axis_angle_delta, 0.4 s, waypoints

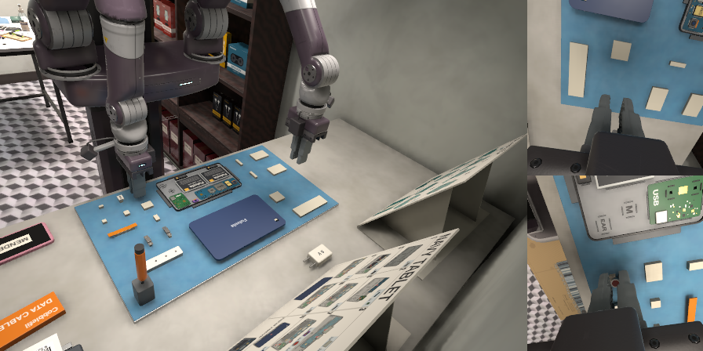R 319 -148 31, 0 0 -100, 100 0 0, 11. L 514 201 135, 0 0 -100, -100 1 0, 14. Base. Camera 932 -361 578, -55 58 -60, 64 75 14

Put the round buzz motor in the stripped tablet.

right position: 0.7 1.8 2.2; rotation: -0.49 -0.20 -0.85 0.3; gripper: 0.8
left position: 0.0 0.0 0.0
base: 0.0 0.0 0.0
